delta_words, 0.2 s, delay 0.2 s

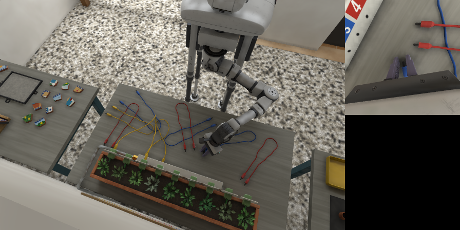R 139 1151 358, -38 90 -19, -43 1 90, 18. Base. Camera 1169, -3 89 46, 100 3 0

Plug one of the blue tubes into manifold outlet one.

R right 26 down 1 away 12 B500500500
